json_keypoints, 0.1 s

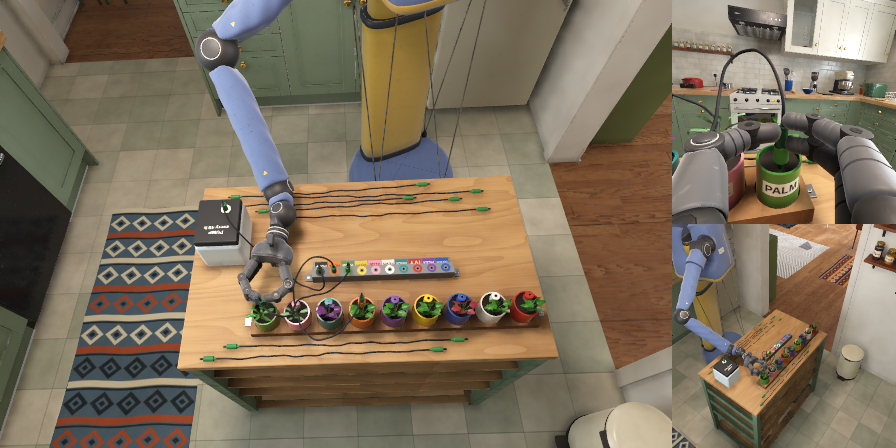R 781 -845 1008, 86 -50 4, -50 -86 0, 2, tips 0 -15 160, 15 7 163, -15 12 161. Base. Camera 1236 -768 2071, -48 15 -87, 37 93 -4
{"arm": {"points": [677.6, -784.2, 1003.2, 786.8, -835.0, 1008.0, 775.5, -854.4, 1008.1], "thumb": [0.0, -15.1, 160.1], "index": [15.2, 7.3, 162.5], "middle": [-15.2, 12.4, 160.6]}, "base": [0.0, 0.0, 0.000]}

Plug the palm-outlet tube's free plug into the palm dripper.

{"arm": {"points": [676.7, -783.8, 996.2, 785.3, -835.6, 1000.0, 775.2, -852.9, 1000.1], "thumb": [0.0, 9.9, 141.8], "index": [15.2, -16.2, 146.0], "middle": [-15.2, -8.6, 147.7]}, "base": [0.1, 0.0, 0.001]}
